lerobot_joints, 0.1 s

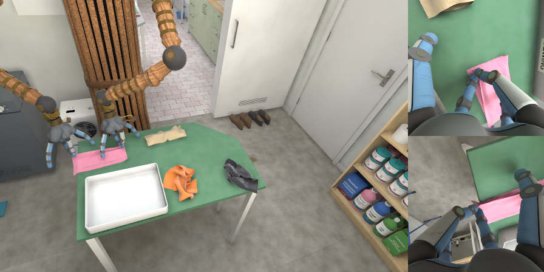R joints 86 56 -146 107 20 -46 33, 420 -284 869, 27 13 -95, 82 48 30, 0, tips 0 -7 180, 115 0 177, 0 8 183, -115 0 177. L joints 11 53 -130 93 31 -73 -34, 419 -36 868, 27 12 -96, 81 51 29, 0, tips 0 8 181, 115 0 177, -1 -6 182, -115 0 177. Torso joints 675. Base. Camera 1378 15 1860, -64 30 -70, 34 94 9
{"right_j1.pos": 86.0, "right_j2.pos": 55.7, "right_j3.pos": -145.6, "right_j4.pos": 106.9, "right_j5.pos": 19.7, "right_j6.pos": -46.1, "right_j7.pos": 33.1, "right_grip.pos": 0, "right_thumb_x.pos": 0.0, "right_thumb_y.pos": -7.0, "right_thumb_z.pos": 180.2, "right_index_x.pos": 115.4, "right_index_y.pos": 0.0, "right_index_z.pos": 177.0, "right_middle_x.pos": 0.2, "right_middle_y.pos": 8.4, "right_middle_z.pos": 183.1, "right_ring_x.pos": -115.3, "right_ring_y.pos": 0.1, "right_ring_z.pos": 177.0, "left_j1.pos": 10.6, "left_j2.pos": 53.1, "left_j3.pos": -129.8, "left_j4.pos": 92.9, "left_j5.pos": 31.0, "left_j6.pos": -73.4, "left_j7.pos": -34.2, "left_grip.pos": 0, "left_thumb_x.pos": 0.0, "left_thumb_y.pos": 8.2, "left_thumb_z.pos": 181.0, "left_index_x.pos": 115.2, "left_index_y.pos": 0.2, "left_index_z.pos": 176.7, "left_middle_x.pos": -1.1, "left_middle_y.pos": -6.0, "left_middle_z.pos": 181.9, "left_ring_x.pos": -115.5, "left_ring_y.pos": 0.1, "left_ring_z.pos": 177.0, "t1.pos": 674.8, "forward.pos": 0.0, "left.pos": 0.0, "turn_left.pos": 0.0}

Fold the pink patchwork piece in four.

{"right_j1.pos": 91.6, "right_j2.pos": 54.3, "right_j3.pos": -146.8, "right_j4.pos": 106.9, "right_j5.pos": 16.6, "right_j6.pos": -42.9, "right_j7.pos": 30.3, "right_grip.pos": 0, "right_thumb_x.pos": 0.0, "right_thumb_y.pos": 12.0, "right_thumb_z.pos": 168.5, "right_index_x.pos": 116.1, "right_index_y.pos": 0.0, "right_index_z.pos": 176.7, "right_middle_x.pos": -0.2, "right_middle_y.pos": -22.6, "right_middle_z.pos": 164.8, "right_ring_x.pos": -116.2, "right_ring_y.pos": 0.1, "right_ring_z.pos": 176.8, "left_j1.pos": 8.5, "left_j2.pos": 52.4, "left_j3.pos": -130.2, "left_j4.pos": 92.5, "left_j5.pos": 28.3, "left_j6.pos": -77.0, "left_j7.pos": -31.5, "left_grip.pos": 0, "left_thumb_x.pos": 0.0, "left_thumb_y.pos": -12.8, "left_thumb_z.pos": 168.4, "left_index_x.pos": 115.3, "left_index_y.pos": 0.2, "left_index_z.pos": 176.7, "left_middle_x.pos": -0.1, "left_middle_y.pos": 23.2, "left_middle_z.pos": 164.7, "left_ring_x.pos": -115.9, "left_ring_y.pos": 0.1, "left_ring_z.pos": 177.2, "t1.pos": 674.4, "forward.pos": 0.0, "left.pos": 0.0, "turn_left.pos": 0.0}
